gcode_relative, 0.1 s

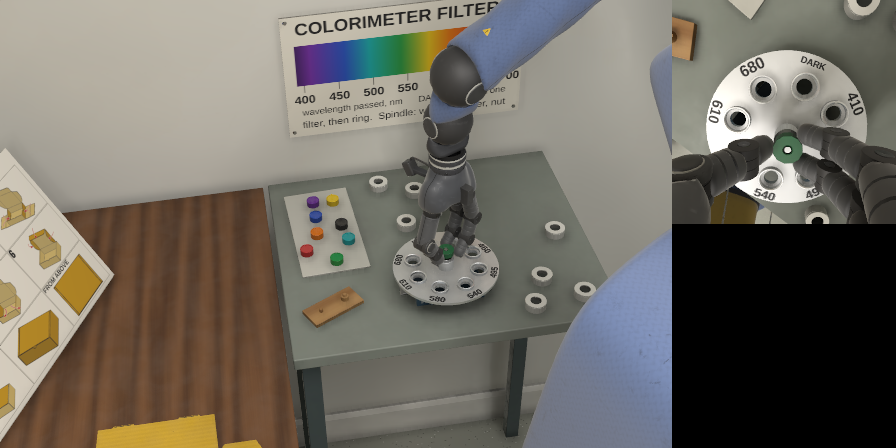R 635 -42 89, 0 0 -100, 31 -95 0, 19, tips 0 -21 177, 15 21 179, -15 20 179. Camera -438 681 1226, 69 -33 -64, -47 -88 -5

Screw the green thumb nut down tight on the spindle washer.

G91 G1 X0.0 Y0.1 Z0.0 A0.0 B0.0 C-5.5 S3.2
M100 (thumb) 0.0 1.8 -1.3
M100 (index) 0.0 -0.6 -1.0
M100 (middle) 0.0 -1.0 -1.1
